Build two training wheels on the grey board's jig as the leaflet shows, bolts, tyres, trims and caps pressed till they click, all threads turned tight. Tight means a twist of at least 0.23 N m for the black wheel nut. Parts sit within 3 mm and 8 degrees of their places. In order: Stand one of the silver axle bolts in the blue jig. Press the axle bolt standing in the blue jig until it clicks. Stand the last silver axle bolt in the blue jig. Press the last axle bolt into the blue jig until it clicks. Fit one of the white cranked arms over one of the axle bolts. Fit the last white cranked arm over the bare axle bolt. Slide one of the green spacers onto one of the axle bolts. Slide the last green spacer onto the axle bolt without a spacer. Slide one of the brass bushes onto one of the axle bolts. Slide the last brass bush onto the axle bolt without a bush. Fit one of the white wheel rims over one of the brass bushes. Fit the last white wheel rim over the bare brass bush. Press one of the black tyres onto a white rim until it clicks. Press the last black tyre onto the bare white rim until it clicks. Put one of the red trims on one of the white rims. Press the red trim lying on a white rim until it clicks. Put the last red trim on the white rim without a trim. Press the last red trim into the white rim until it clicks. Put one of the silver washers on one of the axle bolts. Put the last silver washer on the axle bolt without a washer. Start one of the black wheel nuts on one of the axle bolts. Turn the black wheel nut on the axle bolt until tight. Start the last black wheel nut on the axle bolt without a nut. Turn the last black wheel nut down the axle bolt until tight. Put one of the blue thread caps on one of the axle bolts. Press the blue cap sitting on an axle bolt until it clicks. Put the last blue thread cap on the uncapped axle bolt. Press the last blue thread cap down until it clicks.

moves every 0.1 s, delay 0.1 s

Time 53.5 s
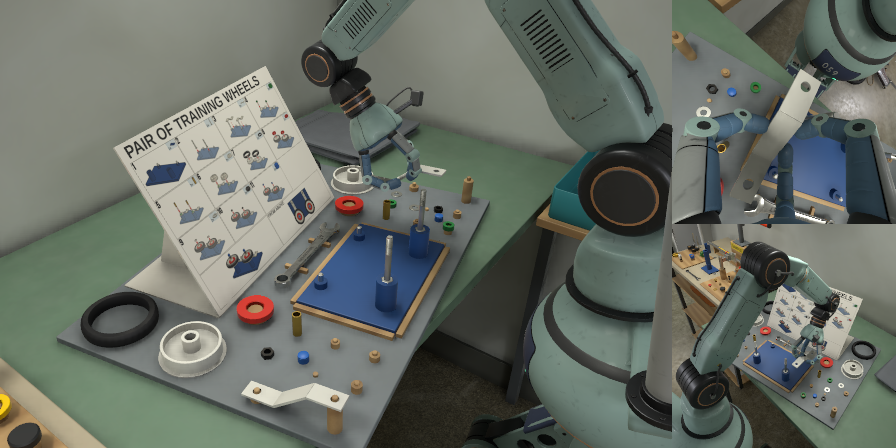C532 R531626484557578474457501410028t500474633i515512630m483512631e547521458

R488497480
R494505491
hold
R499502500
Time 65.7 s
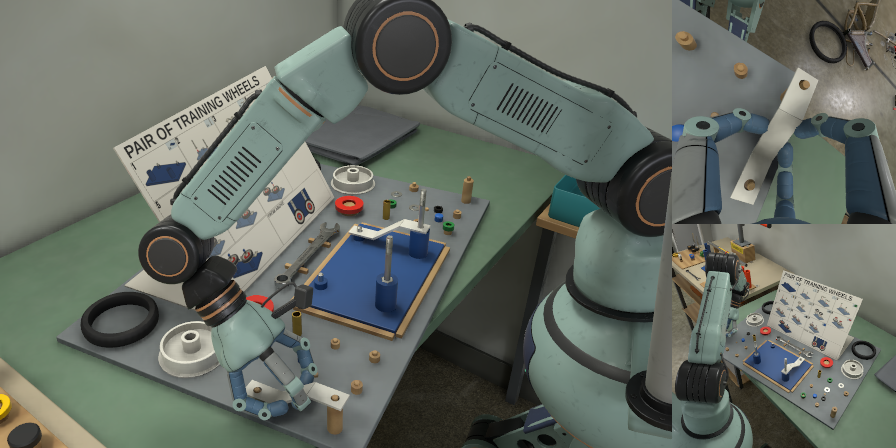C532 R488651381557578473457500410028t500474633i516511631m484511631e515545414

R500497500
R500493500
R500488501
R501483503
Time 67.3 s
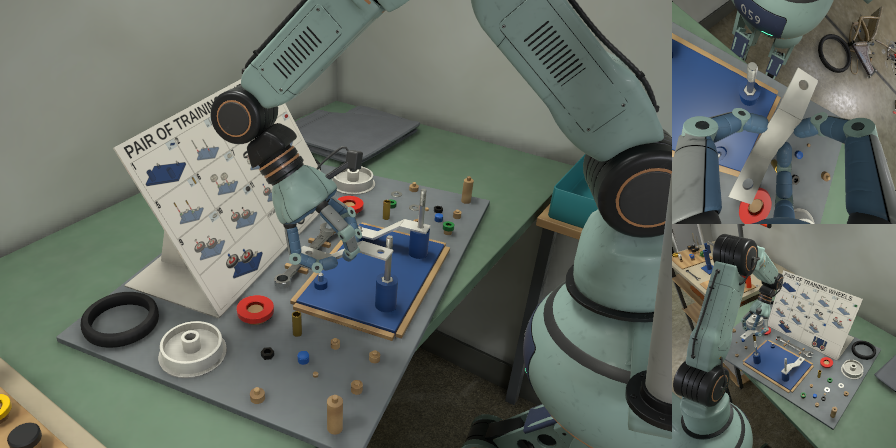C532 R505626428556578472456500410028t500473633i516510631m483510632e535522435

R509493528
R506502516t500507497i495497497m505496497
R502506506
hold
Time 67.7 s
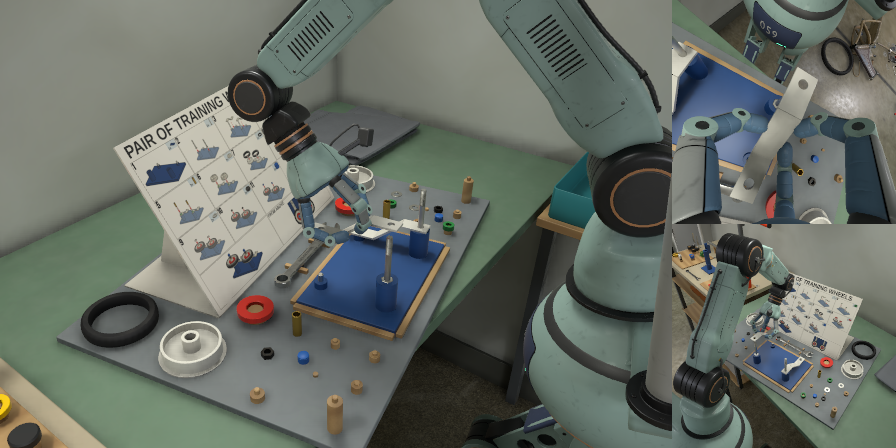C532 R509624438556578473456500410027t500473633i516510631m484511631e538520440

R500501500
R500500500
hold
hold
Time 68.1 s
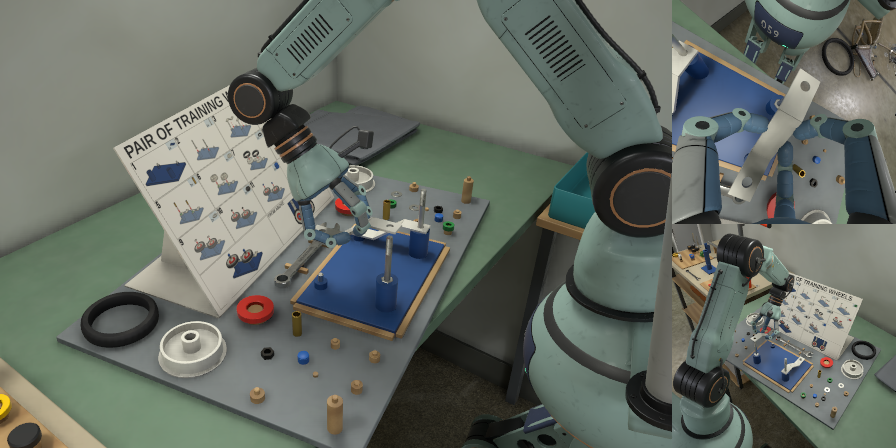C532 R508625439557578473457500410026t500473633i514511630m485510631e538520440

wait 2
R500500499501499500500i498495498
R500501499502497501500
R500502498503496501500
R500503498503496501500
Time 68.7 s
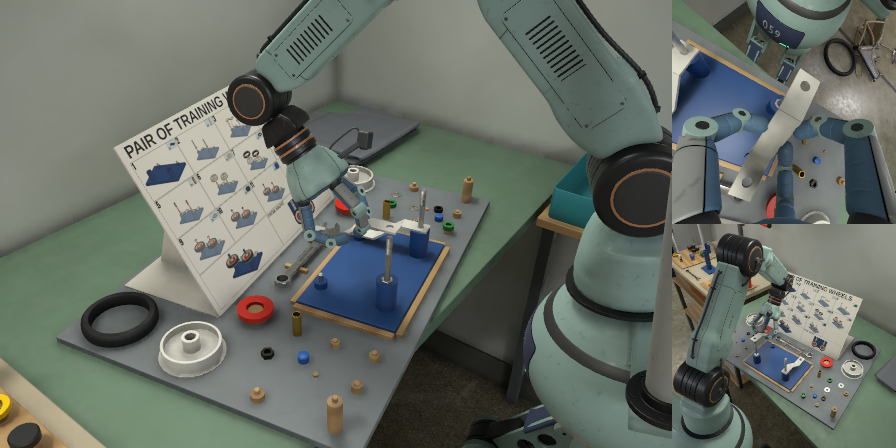C532 R508625438557578475459501409026t500473633i514511630m485510631e538520439

R500505498
R500505500501499500500
R500504501
hold
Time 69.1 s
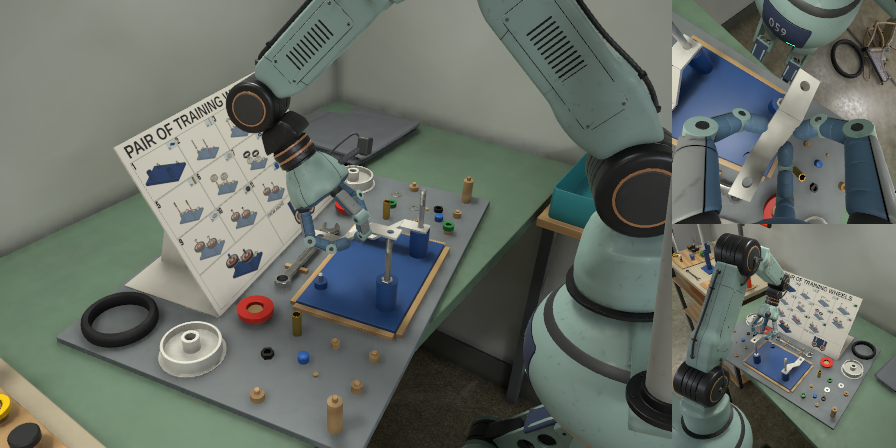C532 R508627438557580480462504408026t500473633i515511630m485510631e537520438

hold
hold
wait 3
R500500499499500500500t500508496i499494498m502496498
hold
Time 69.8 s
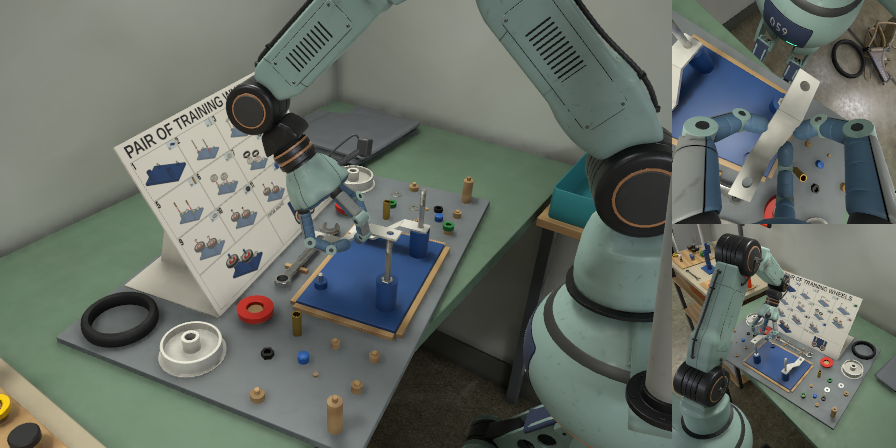C532 R508627438557580480462504408026t500473633i515511630m485510631e537520438

R500501499
R500502499
R500502500
R500501501
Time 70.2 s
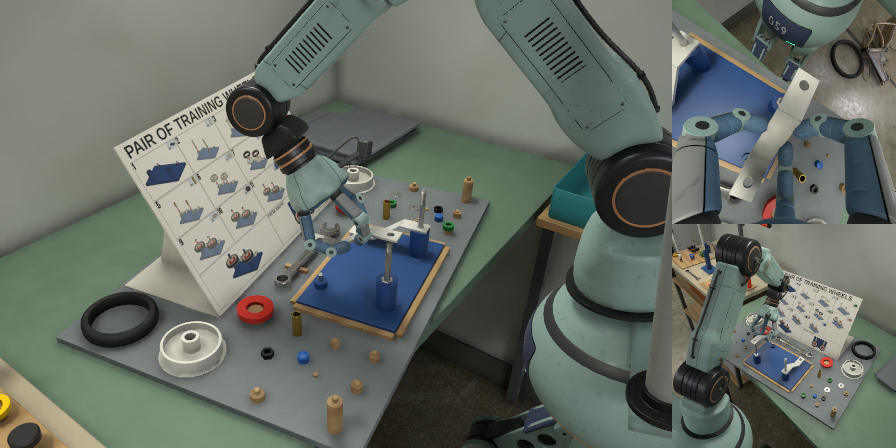C532 R508628437557579479462503407026t500473633i515510631m485510631e537521438

R499501501
hold
R500501499
hold
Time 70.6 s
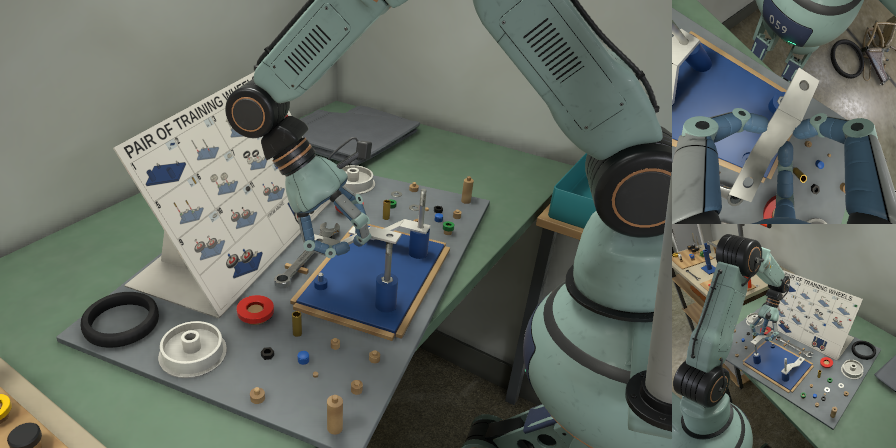C532 R508628438557579479462503408026t500473633i515510631m485510631e536521438

R501501499
R501501500
hold
R500501501
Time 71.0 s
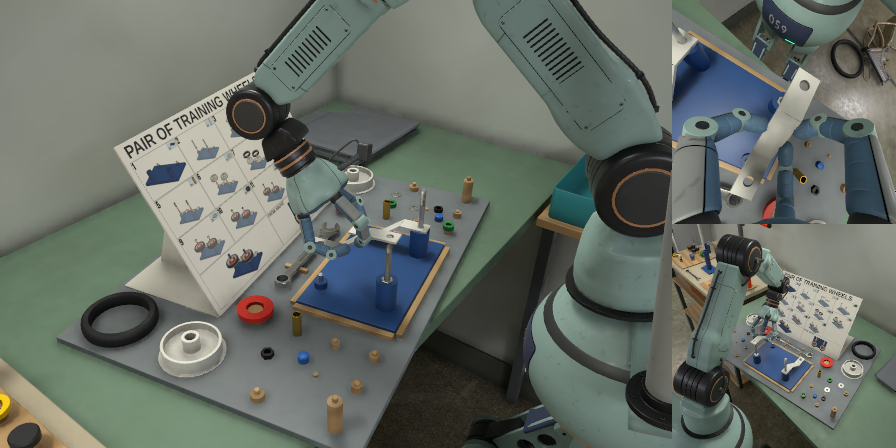C532 R508629437557579479462503407026t500473633i515510630m485510631e536521438

hold
hold
hold
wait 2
R500507500
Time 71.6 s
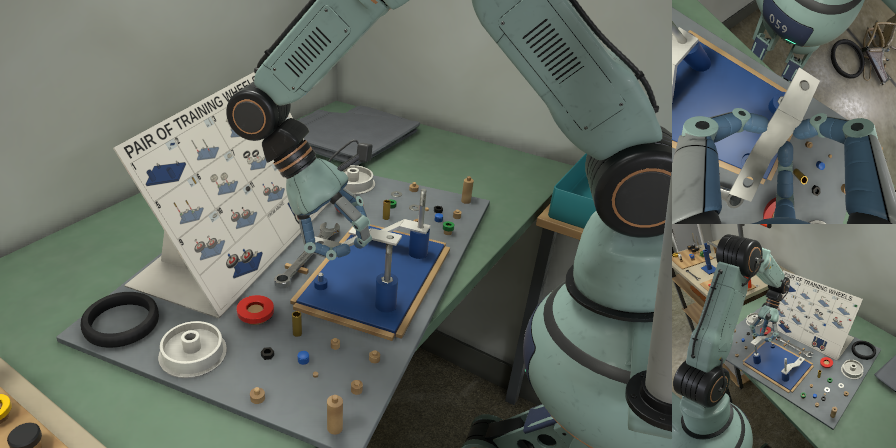C532 R508629438557579479462503408026t500473633i515510630m485510631e536521438

R500514500501500500500i499495499m501495498
R500521500502500500500
R500525500
R500525500501501501500
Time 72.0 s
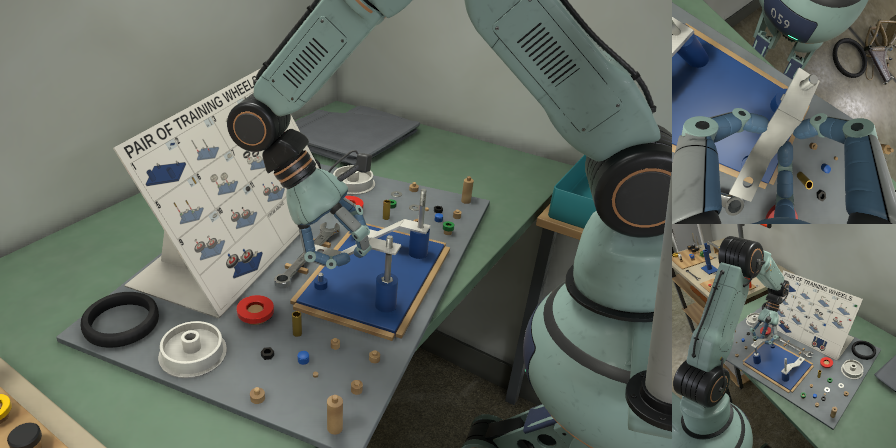C532 R508635438557579480462504408026t500473633i515510631m485510631e533524439

R500521501502501501500
R500516500
R500512500
R500509500
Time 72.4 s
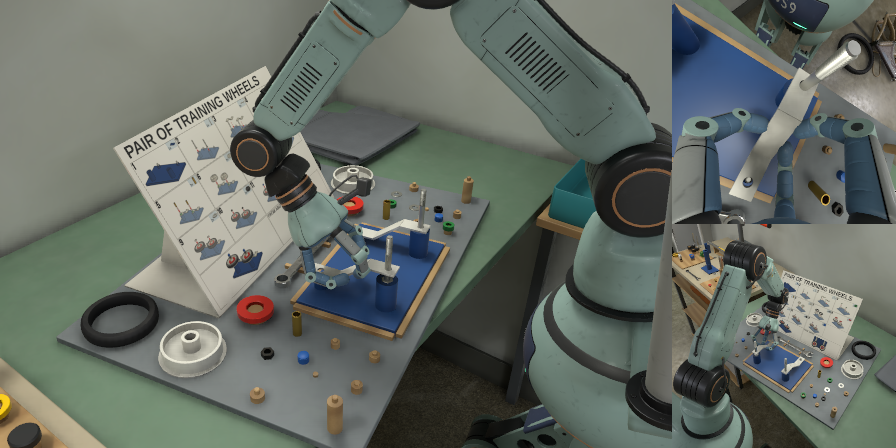C532 R508644438557580481461506408026t500473633i515510631m485510631e529529440

R500508500
hold
hold
R500500500
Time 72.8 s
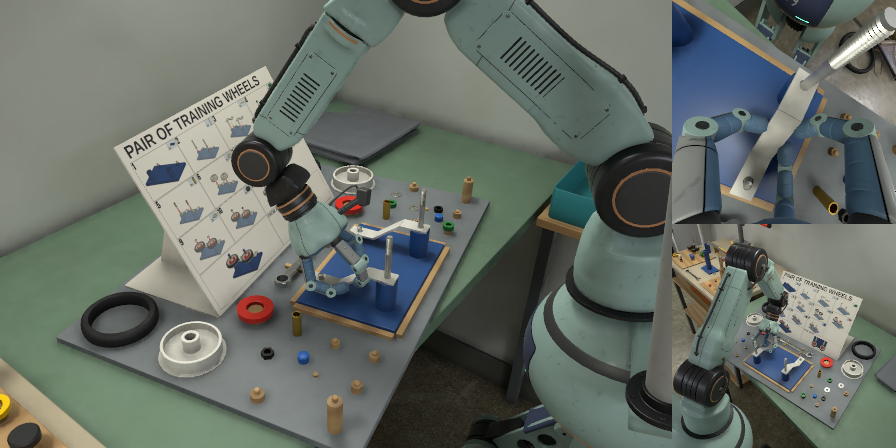C532 R508648438557580481461506408026t500473633i515510631m485510631e527530440

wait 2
Rt500506497i499496499m501497499
Rt500502499i500499500m500499500
Rt500499500i501500500m499500500
Rt500497500i503501500m497501500
Rt500495500i505502500m495502500
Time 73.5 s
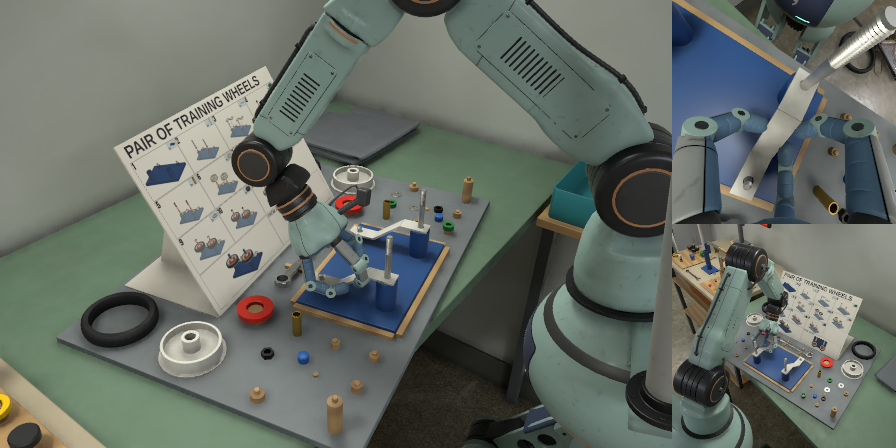C532 R508648438557580481461506408028t500472633i516511631m485511632e527530440

Rt500491503i513506502m486507502
Rt500495502m489505502
Rt500499500i508504502
Rt500503498i503501501
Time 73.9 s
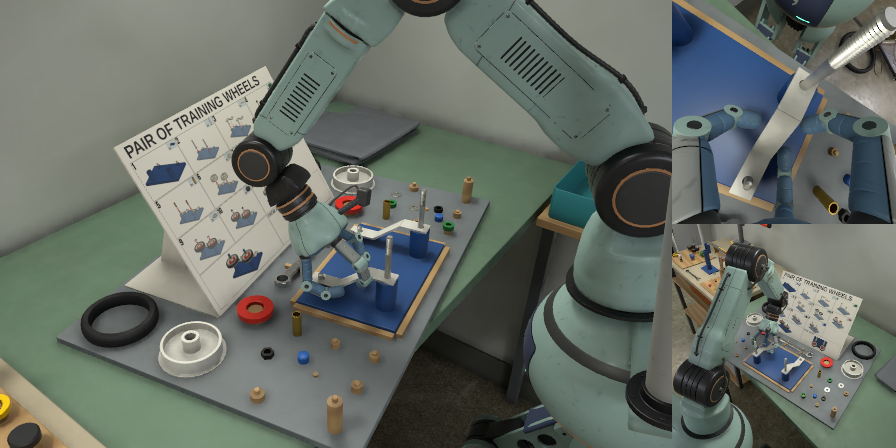C532 R508648438557580481461506408048t500464636i526515632m474516633e527530440

Ri501500501
R500499500
R500493500
R500486500t500505499i495497499m504497499
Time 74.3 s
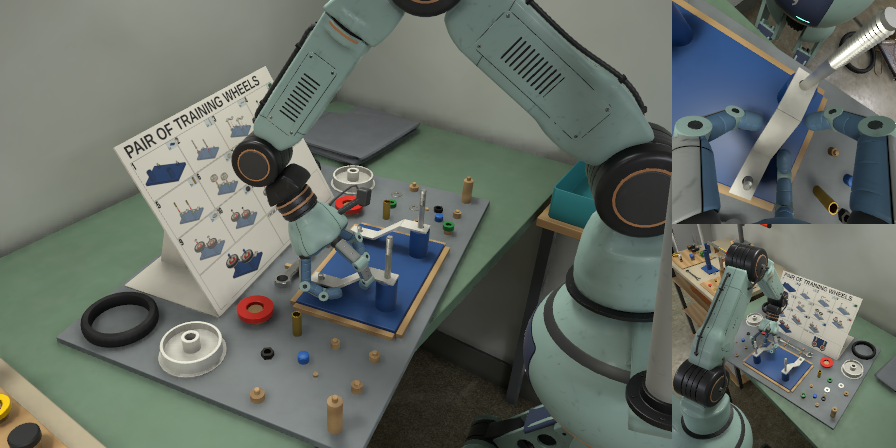C532 R508647438557580481461506408050t500467634i529517634m472517633e528530440

R501478501
R501474505500501501500
R505482516502502503500i495497500m505497500
R508493528504503505500
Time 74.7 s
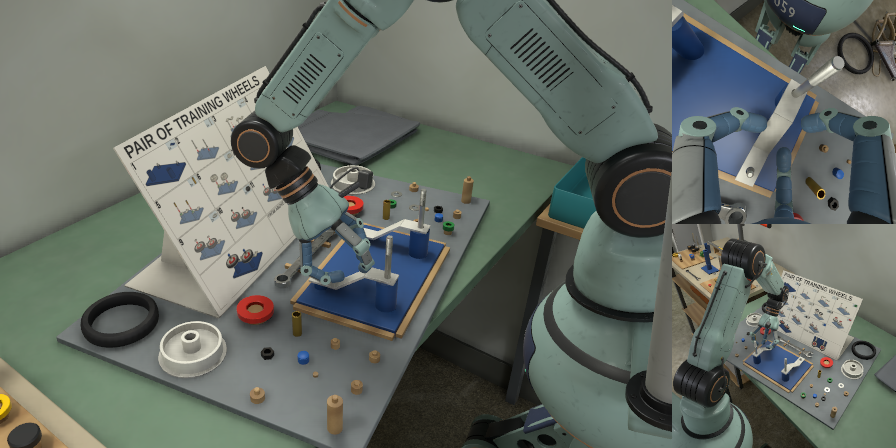C532 R509639439556581481461506408041t500472633i524514633m475514633e532525439

R511500539506504507500t500505500i497498500
R514502546507505509500t500505499i498499498m502499498
R515502549507506510500t500503500i499500500m501500500
R515502550507506510500t500500499i497498499m503499499
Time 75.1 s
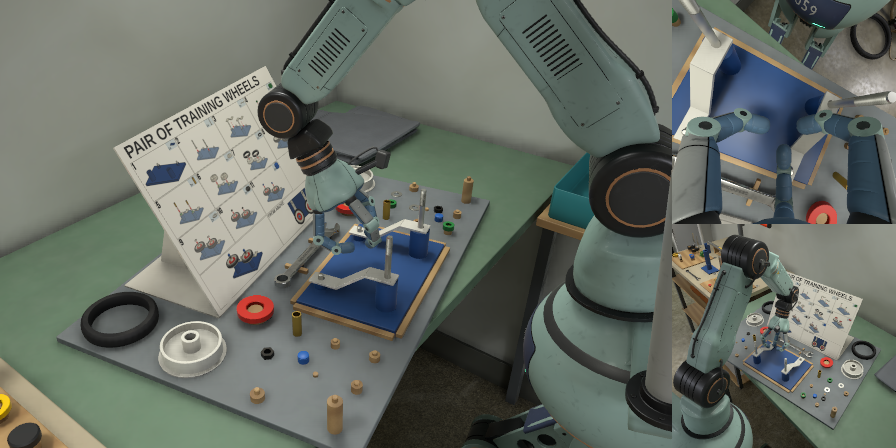C532 R513638454546587484454508411032t500476632i521512633m479512632e540520444

R514503550507506510500t500499501i500500501m499500501
R515503550507507510500t500500501m499500500
R514503550507507510500m499500501
R515503550507506510500t500501500
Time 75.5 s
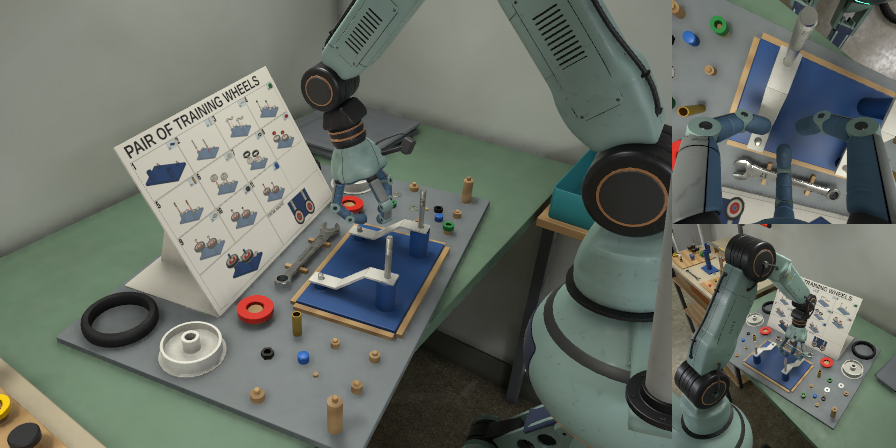C532 R519639476530595489444508417031t500476633i519511633m480511632e548516451

R515503549506506510500
R515503550506507510500
R514503550506507510500
R514503548505507510500
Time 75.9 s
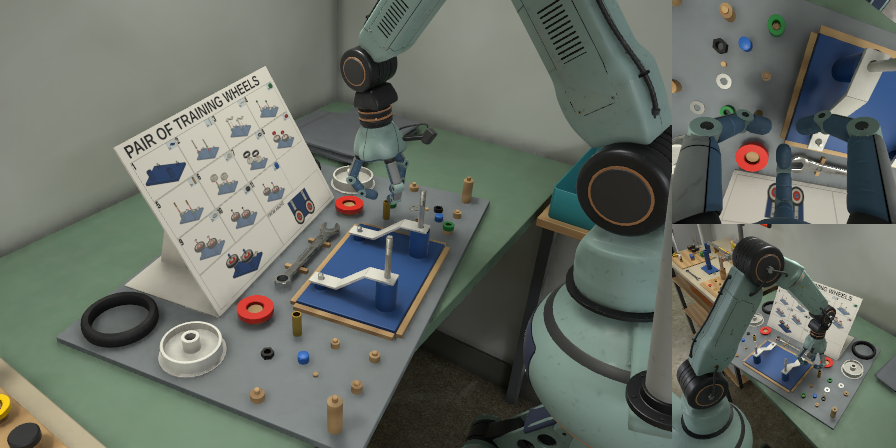C532 R524641498515599494435505424031t500476633i520512633m480511633e555515458

R512504540504505509500
R510505531503504507500
R505507518502503504500
R502509507
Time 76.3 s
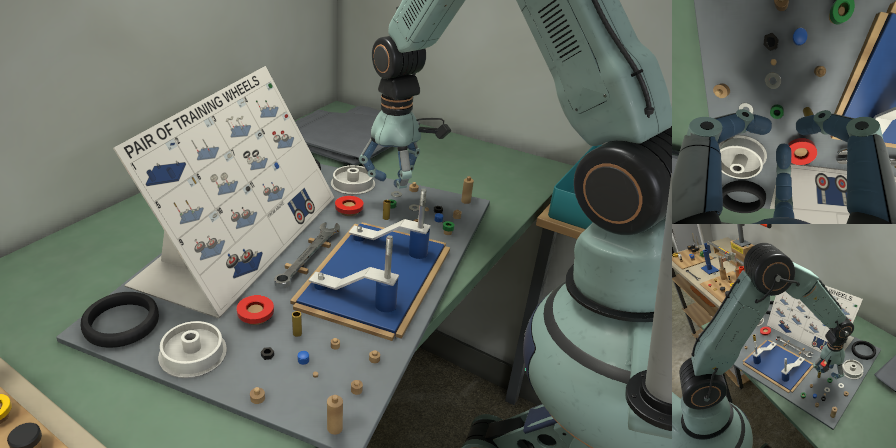C532 R529643516501600499429500430031t500476633i520512633m480511633e559517465

R500506502501500500500
hold
hold
hold
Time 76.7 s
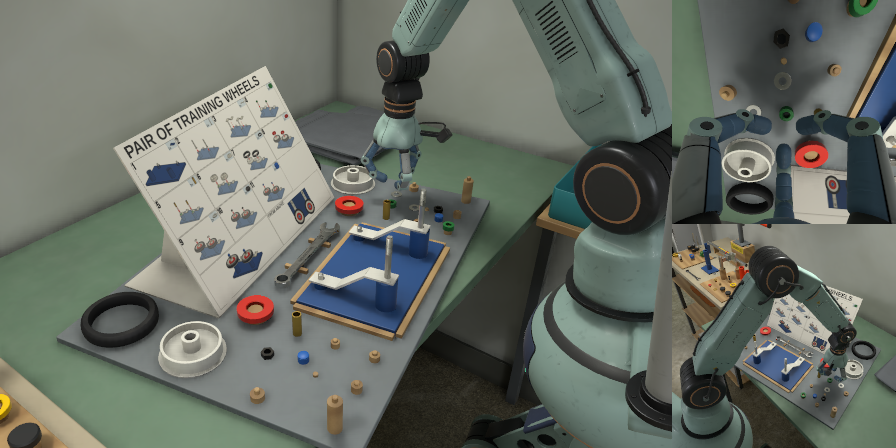C532 R530645518500600500428500431031t500476633i520512633m480511633e559519467

hold
R499509499
R498517499
R498524499
R497526499
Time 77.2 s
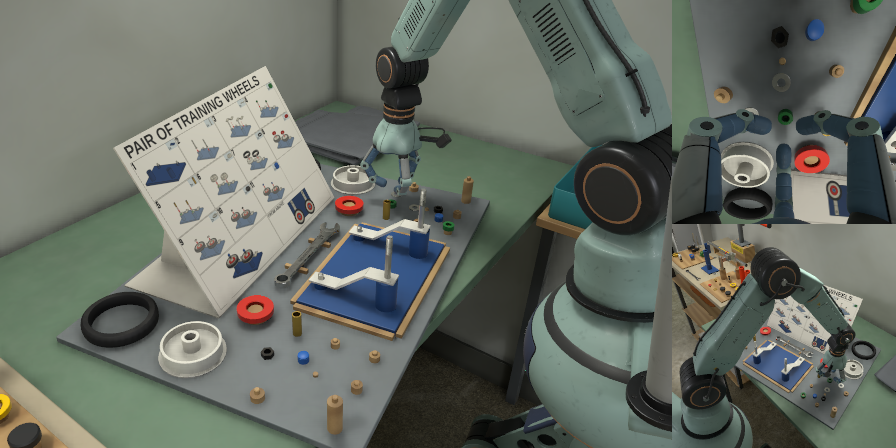C532 R529649518500600500428500431031t500476633i520512633m480511633e557520469

R498522499
R499514499
R500507500
hold
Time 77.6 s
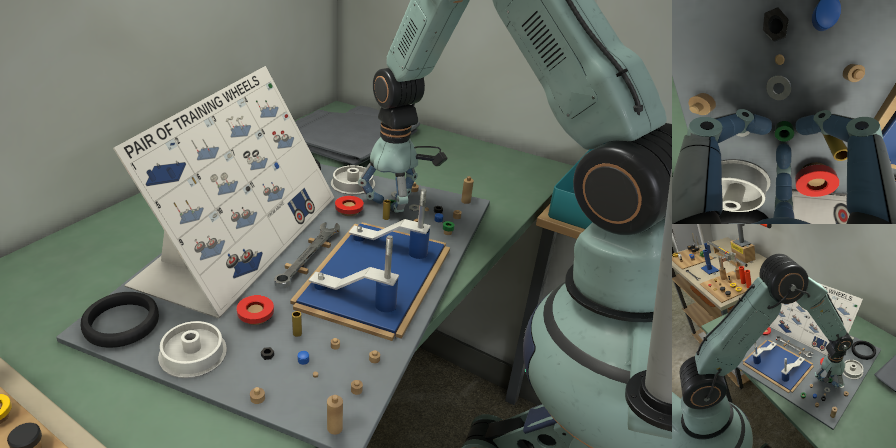C532 R528658518500600500428500431031t500476633i520512633m480511633e554525473

R500500500
Rt500505500i495497500m505498500
hold
Rt500505500m505497500
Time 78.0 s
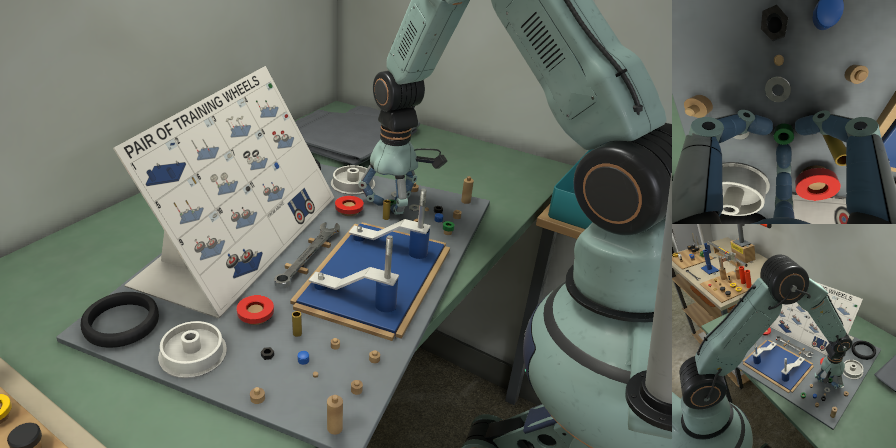C532 R528658518500600500428500431026t500479633i518510633m482511633e554526473

Rt500504500i495497500m505497500
Rt500504500i495497500m505497500
Rt500499499i499499499m501499499
Rt500501498i497498497m504498497
Rt500504496i494497494m506496494
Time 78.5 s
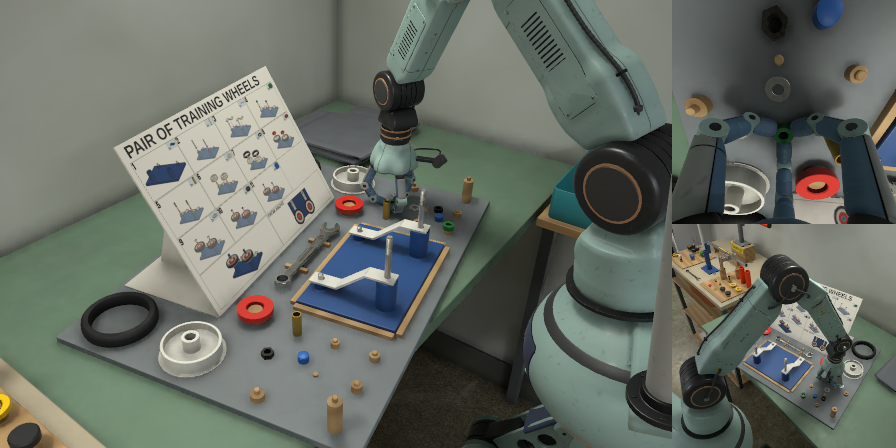C532 R528658517500600500428500431018t500482633i514508634m485508634e554526473

Rt500505497i493496495m507496495
hold
hold
R500493500
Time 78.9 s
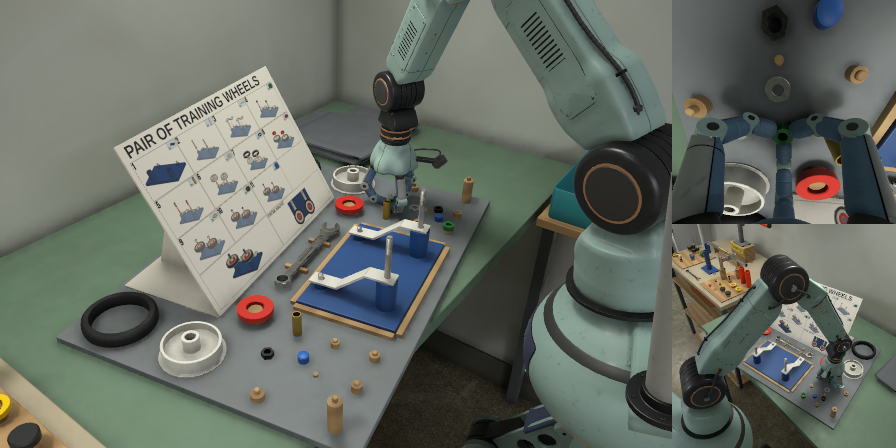C532 R528658518500600500428500431017t500483632i513508632m486508632e554526473

R500484500
R500470499
R501458495
R503456483
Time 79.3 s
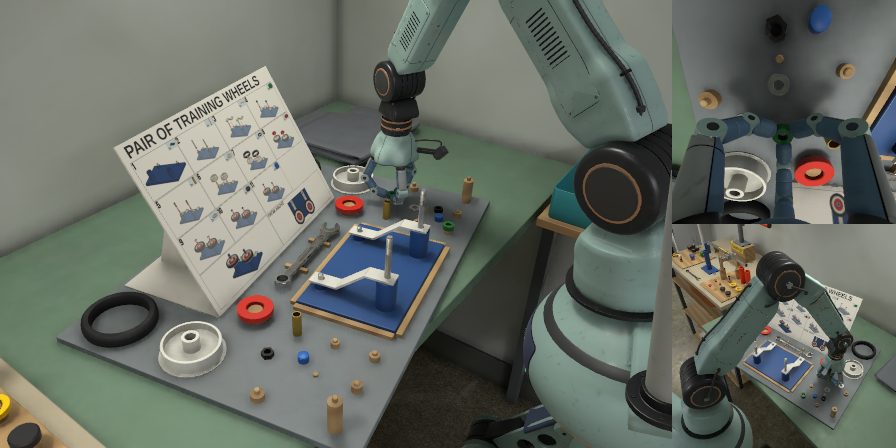C532 R528651517500600500428500431017t500483632i513507632m486508632e556522470

R505460471
R506467461
R507472456
R507474454
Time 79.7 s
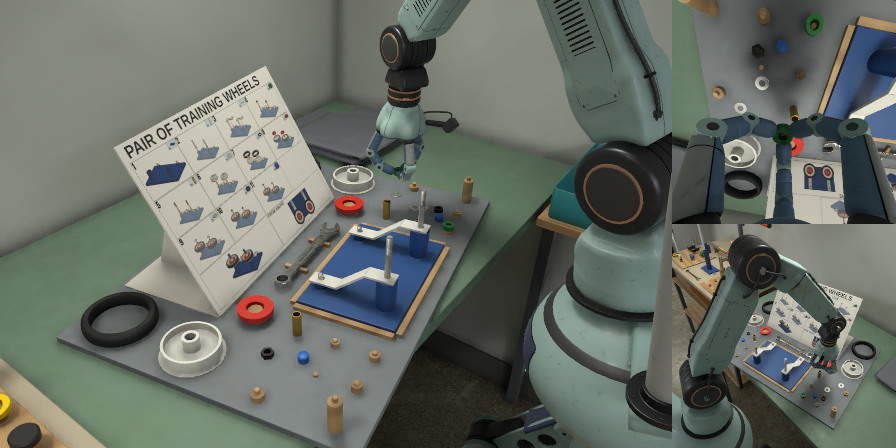C532 R530634506500600501428500431017t500483632i513507632m486508632e564510455

R508474454
R508474454
R507474454
R506477459
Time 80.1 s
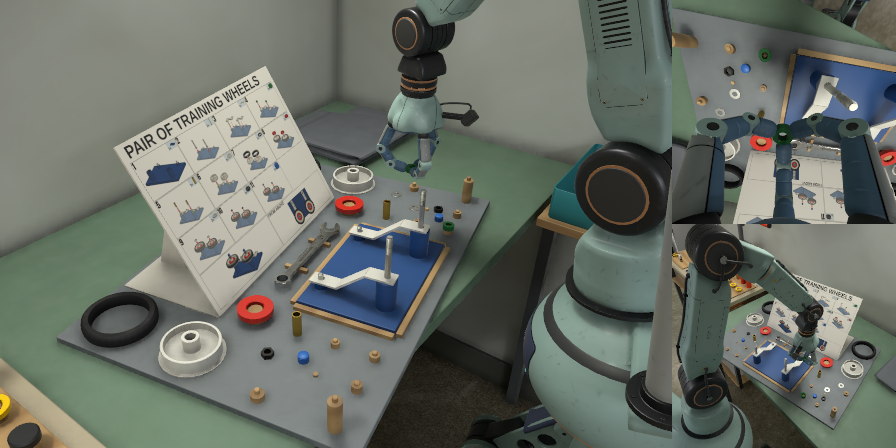C532 R534623486500600501428500431017t500483632i513507632m486508632e575501437

R505482466
R503494478
R501504490
R500505497
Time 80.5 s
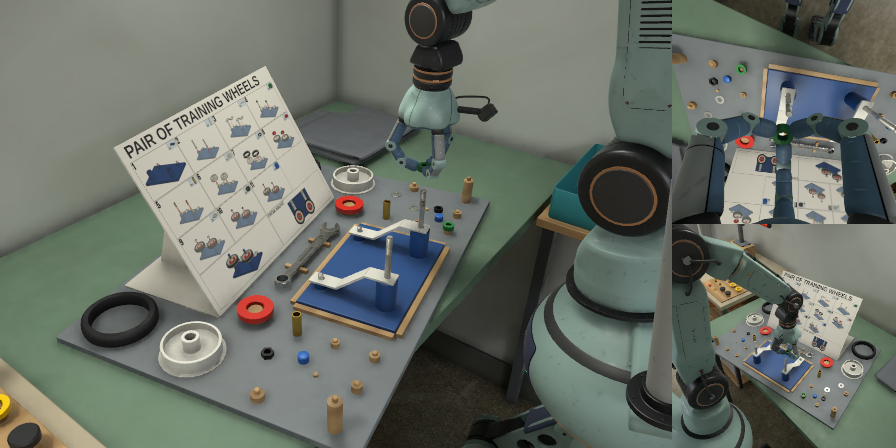C532 R537616472500600501428501431017t500483632i513507632m486508632e585498426

hold
hold
hold
hold
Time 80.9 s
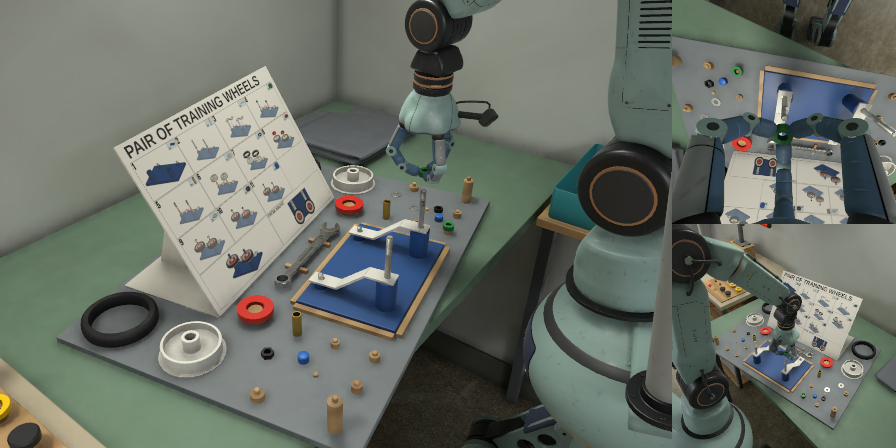C532 R537617471500600500428500431017t500483632i513507632m486508632e585498426

hold
hold
R500507499i495496497m505496497
R500513498
R500515499
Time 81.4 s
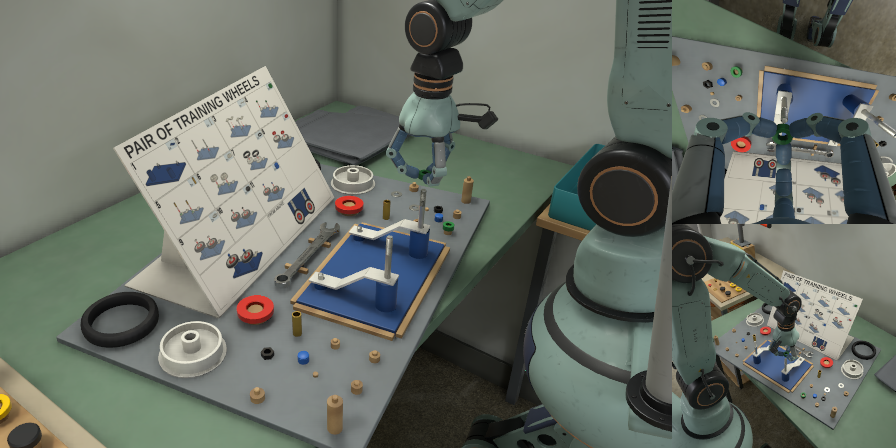C532 R537619471500600500428500431017t500482632i514507632m486507632e584498426

R500513499
R500513499
R500515500
R500522500
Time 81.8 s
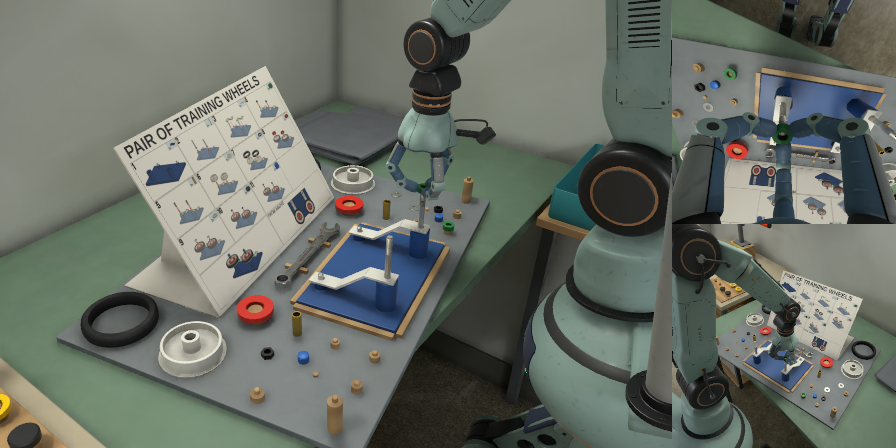C532 R537625470500600500428500431017t500482632i514507632m486507632e580499430

R500529500
R500531500
R501529500
R501520500
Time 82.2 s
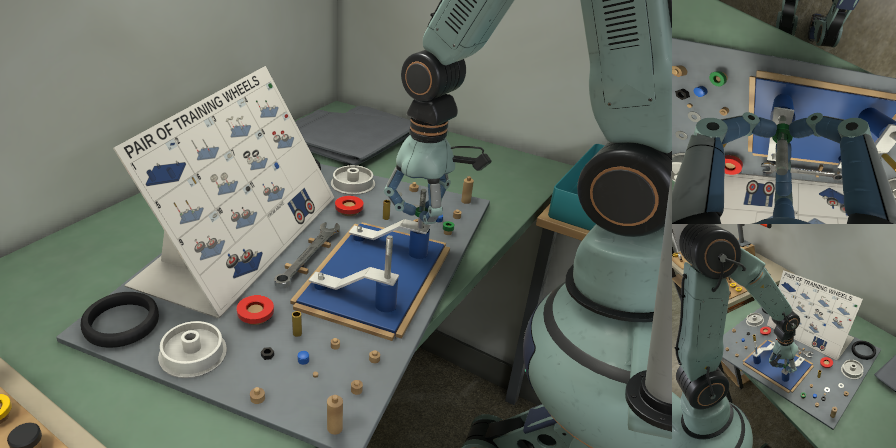C532 R537637470500600500428500431017t500482632i514507632m486507632e572501437

R500512500t500503498i496497497m504497497
R500505500t500501499i499499499m501499499
Rt500499500i501501500m499501500
Rt500497500i503502500m497502500
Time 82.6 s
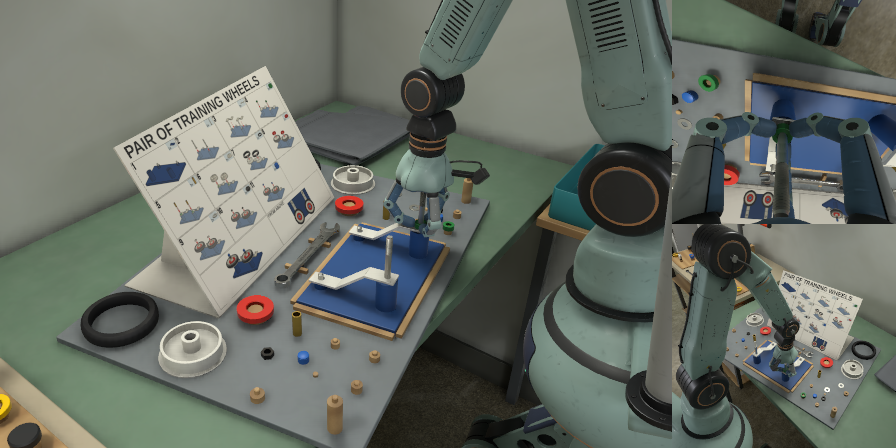C532 R537642470500600500428500431018t500482632i514507632m486508632e568504441

Rt500496500i504502500m496502500
hold
Ri503502500m497502500
hold
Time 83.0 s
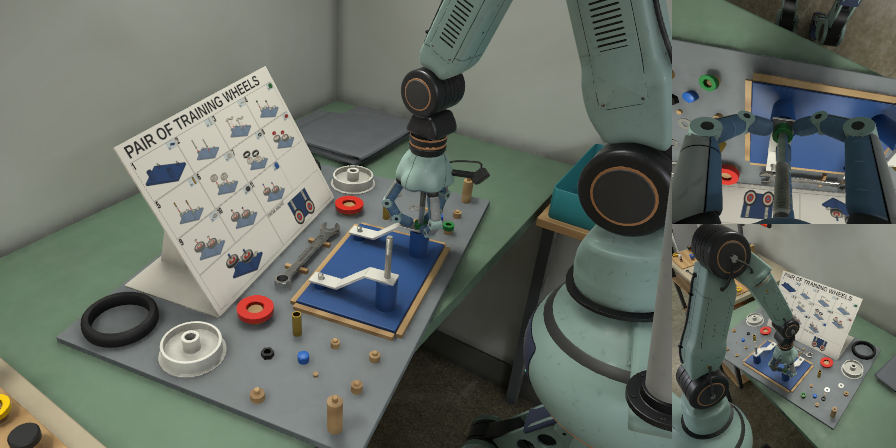C532 R537642470500600500428500431027t500478632i518510632m482510632e568504441

hold
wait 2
R500492500t500499501i501501501m499501501
R500481500
R500466500m499501500
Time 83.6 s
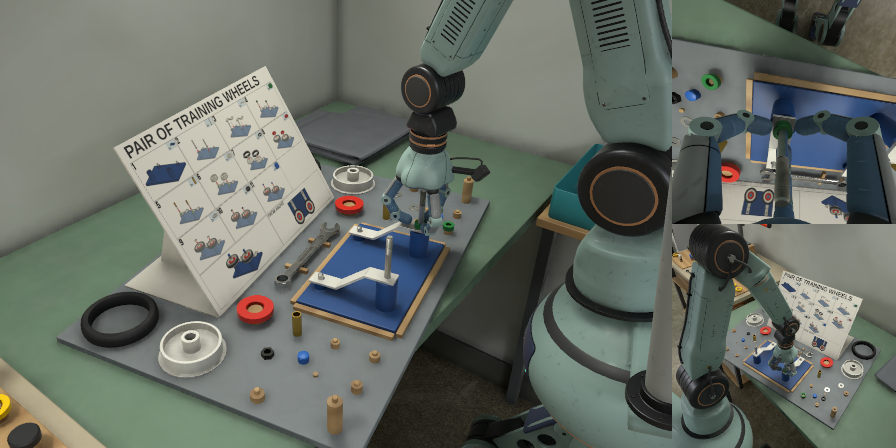C532 R537639470500600500428500431030t500477633i520511632m480511633e569503440

R501454501
R506452507
R512456515500499500500
R521471527500497500500
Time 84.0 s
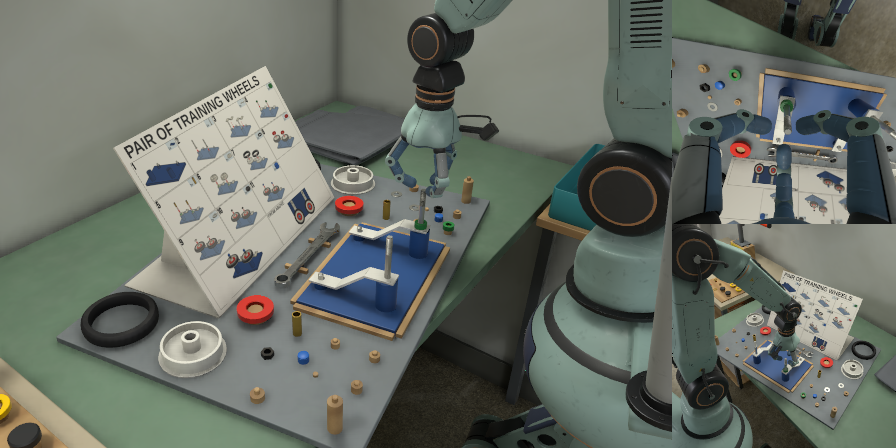C532 R538620473500600500428500431031t500476633i520511633m480512632e581498429

R528488537500497499500
R530507540500497499500
R527522536500497499500
R518538524
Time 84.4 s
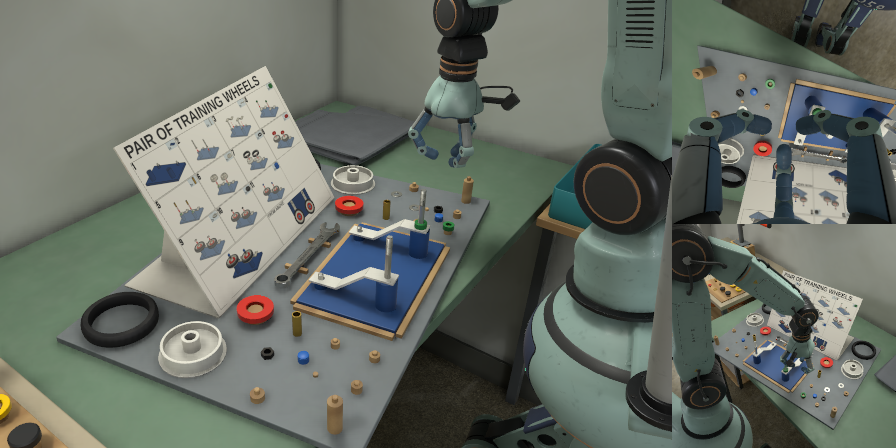C532 R550618487499600500431499428031t500476633i520511633m480512632e583498428

R510549512
R504548504501499500500
R501539501
R500527500
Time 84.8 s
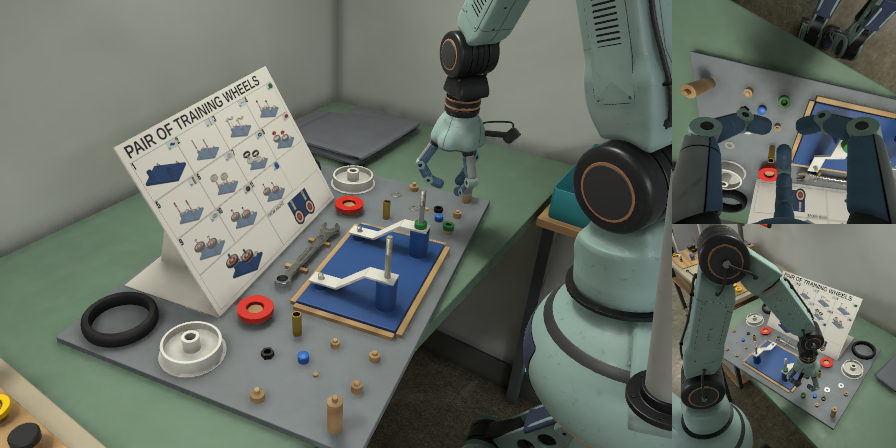C532 R553636492500600500432499426031t500476633i520511633m480512632e574503444

R500517500
R500509500
hold
hold
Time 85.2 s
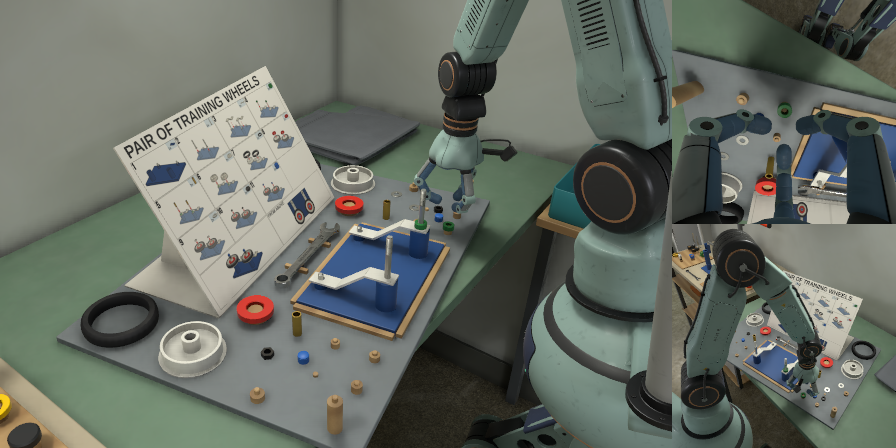C532 R553643492500600500432500426031t500476633i520511633m480512632e570506451

hold
hold
R501508499
R501517499
R501524500
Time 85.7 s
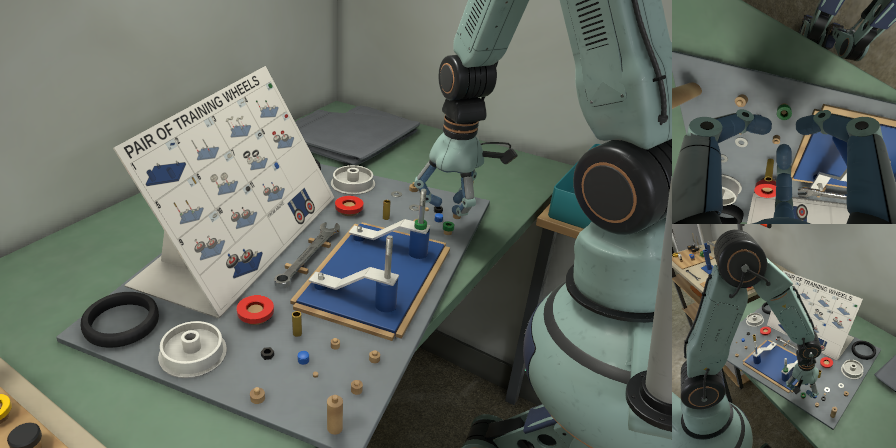C532 R553645492500600500432500426031t500476633i520511633m480512632e570506452

R501526500
R501521499500500499500
R501515499
R500508500
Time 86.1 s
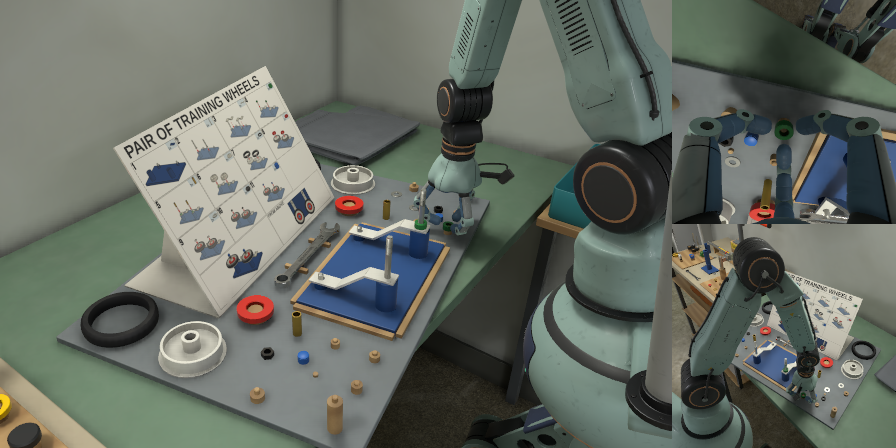C532 R554655492500600500432500426031t500476633i520511633m480512632e565511460

hold
hold
Rt500506500i495497500m504498501
hold
Ri495497500m504497500
